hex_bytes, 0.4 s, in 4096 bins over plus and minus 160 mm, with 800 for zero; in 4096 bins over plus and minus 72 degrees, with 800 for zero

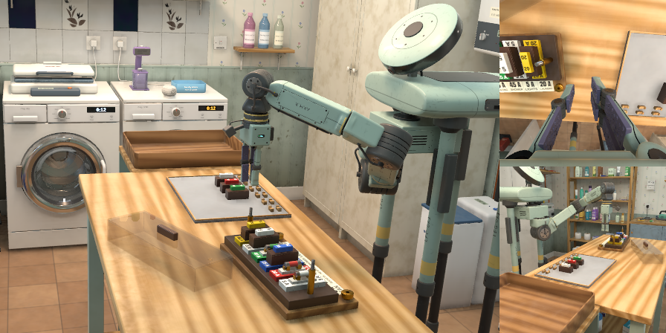R 39 537 1713, 0 100 0, -37 0 93, 27. Base. Camera 708, 2 28 96, 100 -6 0

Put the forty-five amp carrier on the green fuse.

6D6C978C87FF7FB820C61800800800
